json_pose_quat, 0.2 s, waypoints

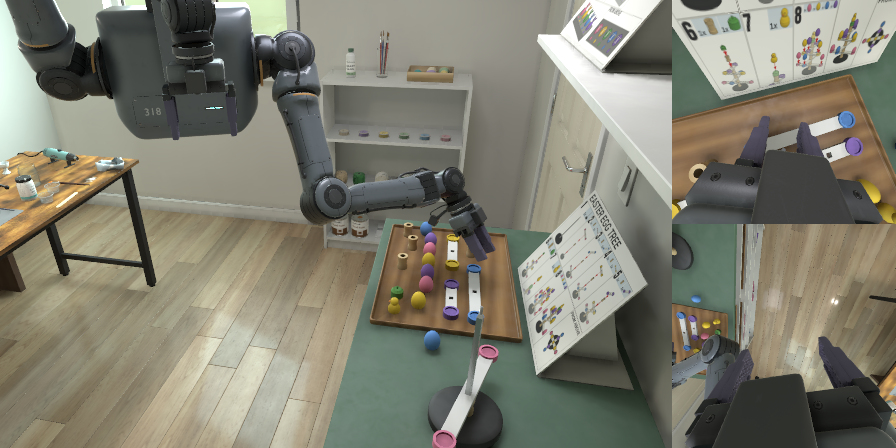R 316 55 522, 0 0 -100, 0 -100 0, 94. L 204 714 109, 45 40 -80, 67 -74 0, 41. Base. Camera 1252 144 816, -87 14 -48, 17 99 -1
{"right": {"position": [0.316, 0.055, 0.522], "rotation": [0.000, -1.000, 0.000, 0.000], "gripper": 0.094}, "left": {"position": [0.204, 0.714, 0.109], "rotation": [0.114, -0.885, -0.339, -0.297], "gripper": 0.041}, "base": [0.000, 0.000, 0.000]}

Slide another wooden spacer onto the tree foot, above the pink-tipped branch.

{"left": {"position": [0.157, 0.724, 0.106], "rotation": [0.139, -0.854, -0.405, -0.296]}}
